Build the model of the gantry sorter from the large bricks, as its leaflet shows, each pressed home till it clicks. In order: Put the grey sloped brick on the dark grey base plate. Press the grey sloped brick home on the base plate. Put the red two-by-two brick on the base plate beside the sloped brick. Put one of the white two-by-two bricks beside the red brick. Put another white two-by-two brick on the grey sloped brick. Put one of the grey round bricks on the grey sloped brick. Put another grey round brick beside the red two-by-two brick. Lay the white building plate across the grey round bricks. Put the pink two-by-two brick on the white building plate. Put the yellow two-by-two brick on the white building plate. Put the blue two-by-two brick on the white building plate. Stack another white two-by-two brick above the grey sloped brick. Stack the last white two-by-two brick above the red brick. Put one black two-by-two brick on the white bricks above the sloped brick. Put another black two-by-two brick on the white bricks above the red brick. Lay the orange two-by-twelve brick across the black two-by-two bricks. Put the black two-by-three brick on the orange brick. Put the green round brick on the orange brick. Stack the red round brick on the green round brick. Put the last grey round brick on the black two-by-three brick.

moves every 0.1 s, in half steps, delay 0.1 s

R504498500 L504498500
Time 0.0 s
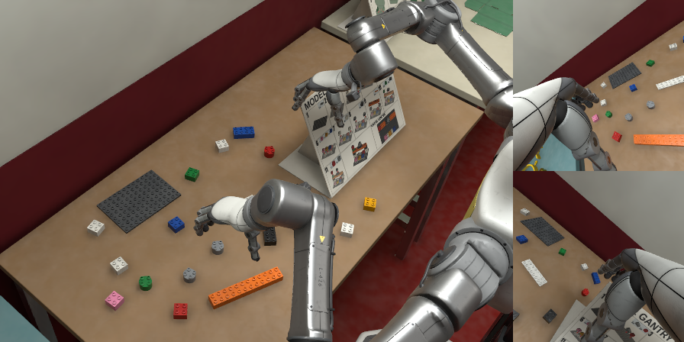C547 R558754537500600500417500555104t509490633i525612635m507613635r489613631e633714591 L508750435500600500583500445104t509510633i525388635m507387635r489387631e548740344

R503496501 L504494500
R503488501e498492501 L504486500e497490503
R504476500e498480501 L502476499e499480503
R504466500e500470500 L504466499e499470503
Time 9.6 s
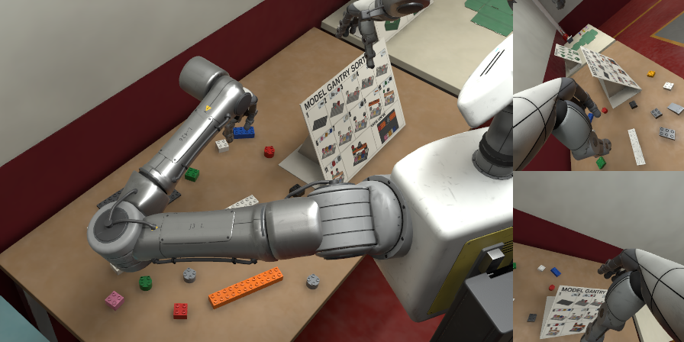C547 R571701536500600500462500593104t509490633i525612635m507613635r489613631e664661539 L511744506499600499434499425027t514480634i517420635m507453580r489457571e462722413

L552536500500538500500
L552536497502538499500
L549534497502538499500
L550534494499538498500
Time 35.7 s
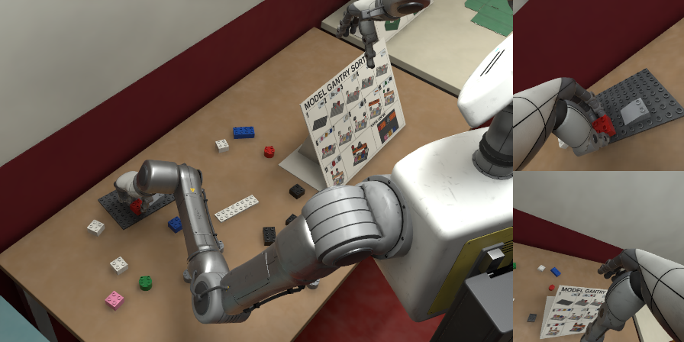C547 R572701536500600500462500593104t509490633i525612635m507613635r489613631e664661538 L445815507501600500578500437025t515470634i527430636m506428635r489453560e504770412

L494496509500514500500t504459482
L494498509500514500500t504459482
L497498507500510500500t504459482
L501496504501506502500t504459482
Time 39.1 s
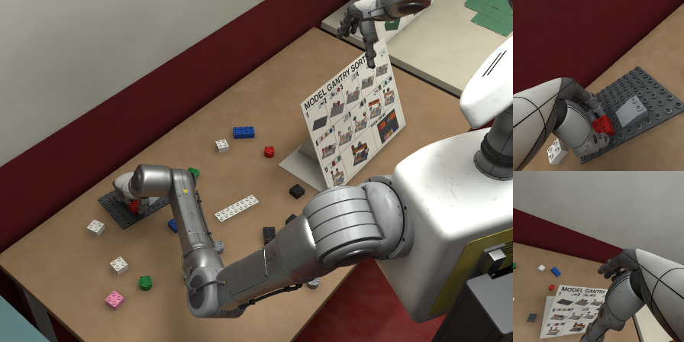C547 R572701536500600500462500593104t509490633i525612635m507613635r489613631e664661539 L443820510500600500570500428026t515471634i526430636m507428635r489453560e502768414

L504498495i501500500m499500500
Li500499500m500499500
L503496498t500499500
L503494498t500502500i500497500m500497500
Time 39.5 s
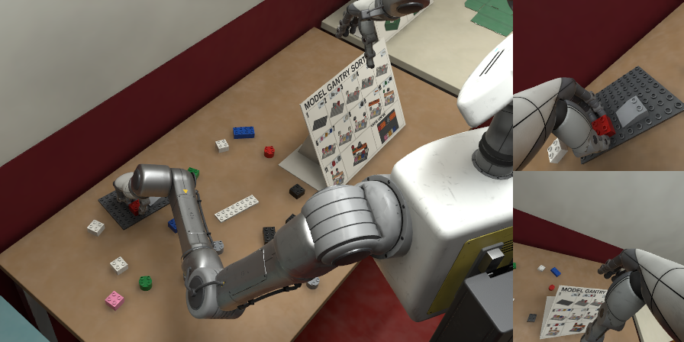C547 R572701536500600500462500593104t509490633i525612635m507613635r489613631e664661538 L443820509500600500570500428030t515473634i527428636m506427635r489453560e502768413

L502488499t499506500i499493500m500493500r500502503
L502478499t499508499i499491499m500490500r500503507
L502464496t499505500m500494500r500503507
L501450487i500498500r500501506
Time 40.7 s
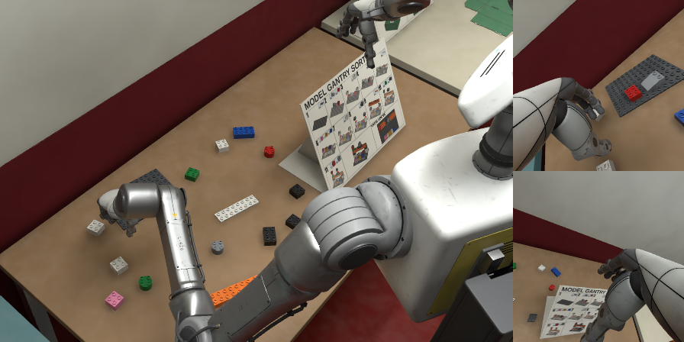C547 R572701536500600500462500593104t509490633i525612635m507613635r489613631e664661538 L440803478500600500569500428045t514480634i526419636m506419635r489456571e499768386

L494528423500502500500e511490436
L496536446e509494457
L498532470
L502524489
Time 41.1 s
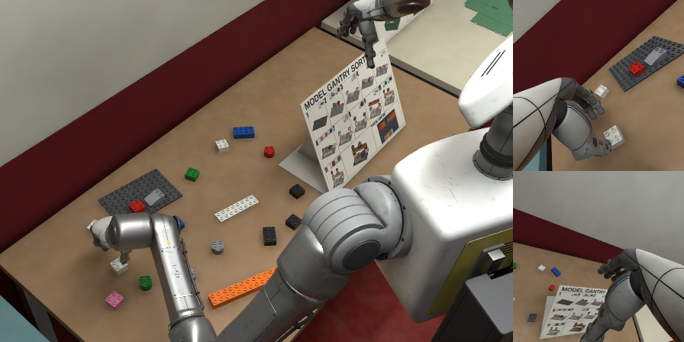C547 R572701536500600500462500593104t509490633i525612635m507613635r489613631e664661539 L438810463500600500568500427045t514480634i526419636m506419635r489456571e502766371

L503510498
hold
hold
hold
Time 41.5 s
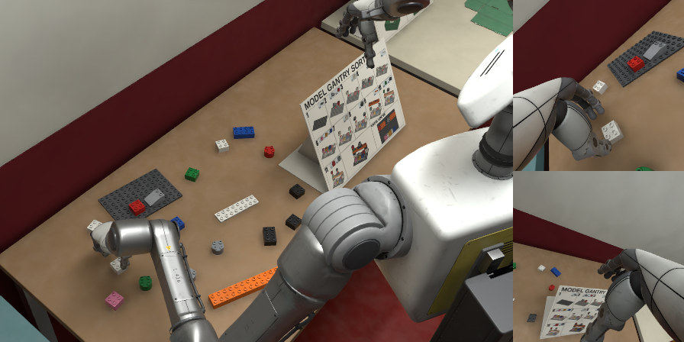C547 R572701536500600500462500593104t509490633i525612635m507613635r489613631e664661539 L438812463500600500568500427045t514480634i526419636m506419635r489456571e503767370

hold
L503520500t500499500i500502500m501501500
L504540502t501495500i500506500m501504500
L503542500m500504500
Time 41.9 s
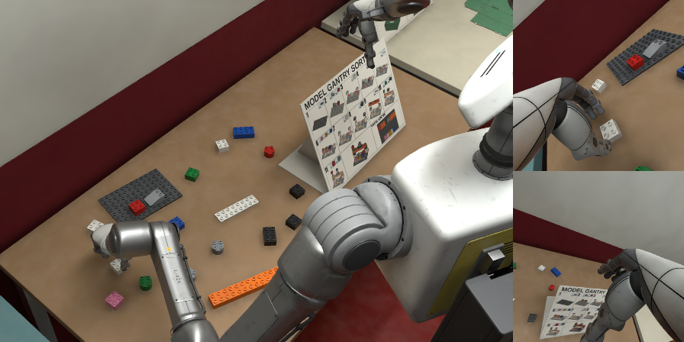C547 R572701536500600500462500593104t509490633i525612635m507613635r489613631e664661538 L438817463500600500568500427041t514478634i526422636m507421635r489456571e504768371

L504530499t501496500i500506500m500505500
L503514498t501496500i500506500m500505500
Li500506500m500505500
L503498498t501496500i500506500m500505500
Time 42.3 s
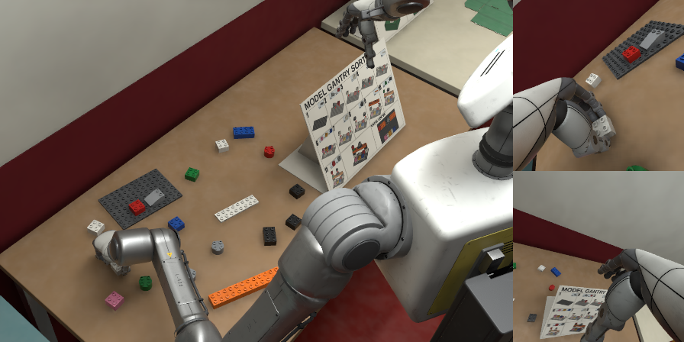C547 R572701536500600500462500593104t509490633i525612635m507613635r489613631e664661538 L438821463500600500568500427030t515474634i526429636m507427635r489456571e505768372

Lt500501500i499501499m500505500
Lt501493499i499505499m500503499
Lt502475493i498512496m499509496r500500498
Lt505460485i497519494m499515493r500500497
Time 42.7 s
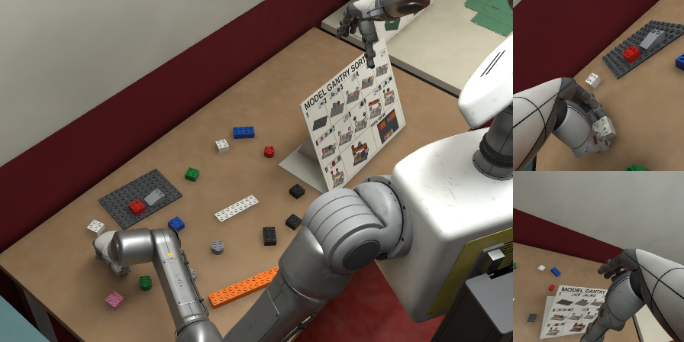C547 R572701536500600500462500593104t509490633i525612635m507613635r489613631e664661538 L439821463500600500568500427028t514474634i526431636m507430635r489456571e505768372

Lt505457481i497522491m499518491r500500497
Lt505458481i497523491m499520491r500500497
Lt505458482i496524491r500500497
L503494500t505458482r500500497
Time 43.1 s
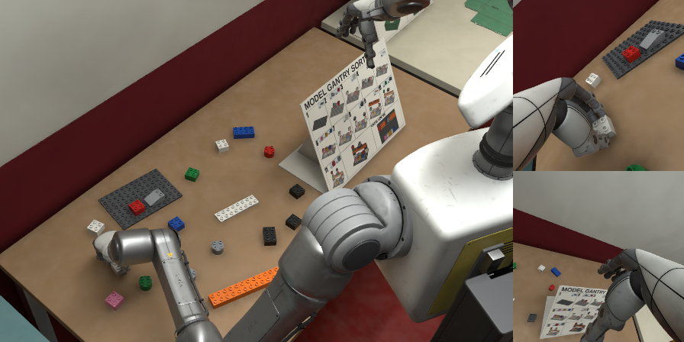C547 R572701536500600500462500593104t509490633i525612635m507613635r489613631e664661538 L439821463500600500568500427025t515472634i526431636m507430635r489456566e505768372

L502474503t505458482r500499497
L500450510t505458481r500499497
L497436537t505458481r500499497
L493436566500498500500t504458481
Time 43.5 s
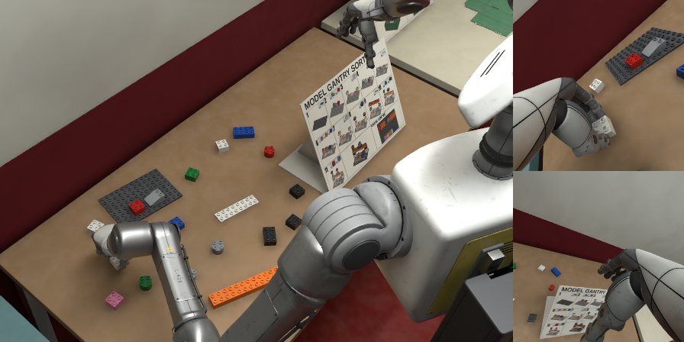C547 R572701536500600500462500593104t509490633i525612635m507613635r489613631e664661538 L438812467500600500568500427025t515472634i524431636m506430635r489455562e502767374

L491454590t504458482r500499498
L489474601t504458482
L489492604t504458482r500498499
L491506600t504458482
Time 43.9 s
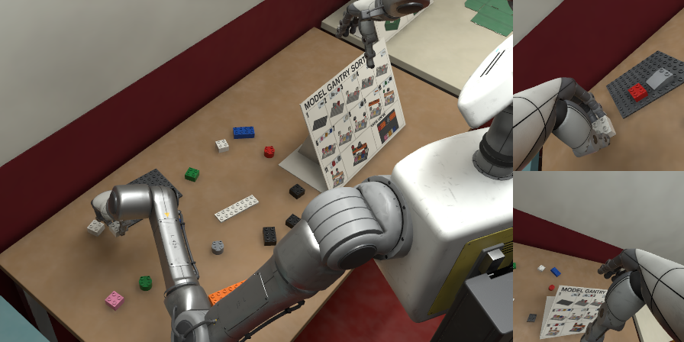C547 R571701536500600500462500593104t509490633i525612635m507613635r489613631e664661538 L435807488500600500569500428025t515472634i524431636m506430635r489454560e496766394

L494522578t504458482
L497532554t504458482
L500532527t504458482
L501524509t503458482
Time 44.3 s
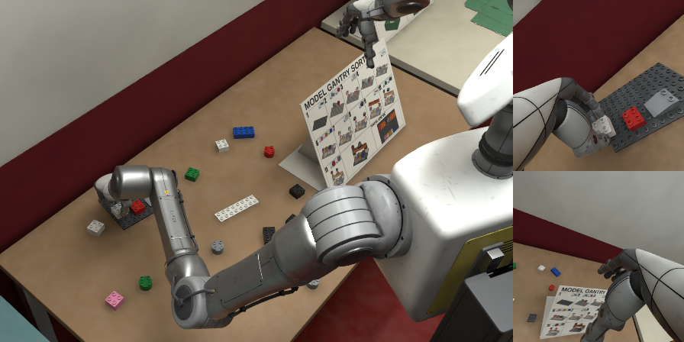C547 R572701536500600500462500593104t509490633i525612635m507613635r489613631e664661538 L434813501501600500569499427025t515472634i524431636m506430635r489453560e496765407

L502512499t503458482i498524491
L503502498503500500500t503458482
Lt503458482
Lt503458481i496523491
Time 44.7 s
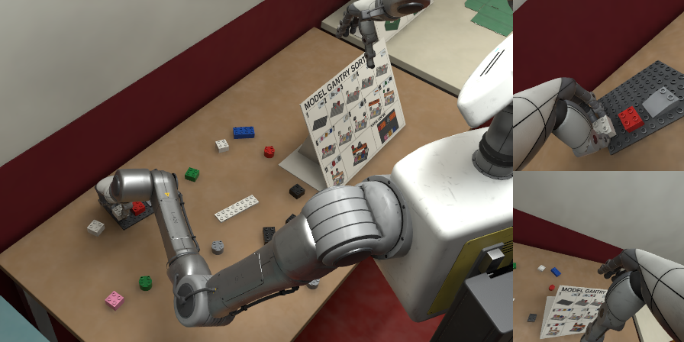C547 R572701536500600500462500593104t509490633i525612635m507613635r489613631e664661538 L434815502500600501569500427025t515472634i527431636m507430635r489453560e497766407

L502500499t503458481
L503508498500498500500t503458481i495522491
L505516497500496500500t503458482
L505516497t503458482
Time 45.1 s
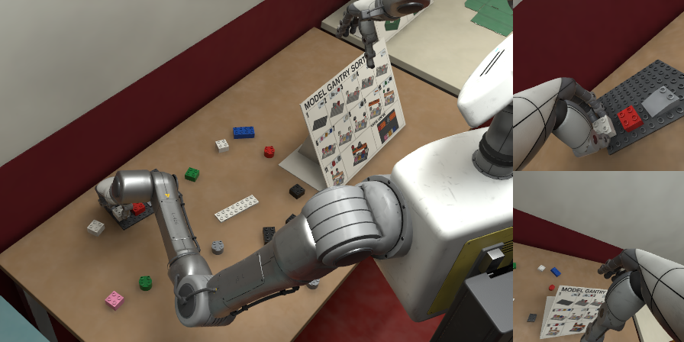C547 R572701536500600500462500593104t509490633i525612635m507613635r489613631e664661538 L434817502501600501570500428025t515472634i527431636m507430635r489453560e498766408

L504510499501498502500t503458481i496523491
Lt503458481
L504500502t503458481
L501500502t503458481
